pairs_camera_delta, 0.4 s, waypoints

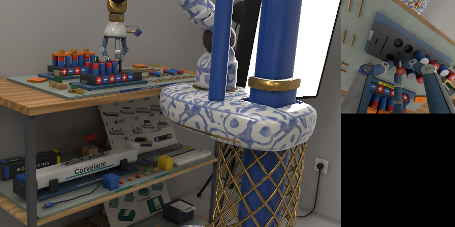R -216 -205 1700, -7 97 23, -69 12 -72, 24, tips 0 -20 146, 18 9 146, -18 9 146. Base. Camera 1186, 5 -97 -24

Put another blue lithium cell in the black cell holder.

position x=+2 y=-26 z=-7 grip=+5 thumb thumb_x=+0 thumb_y=-3 thumb_z=+0 index index_x=+2 index_y=+3 index_z=+0 middle middle_x=-2 middle_y=+2 middle_z=+0 | base forward=+0 left=+0 turn_left=+0.0
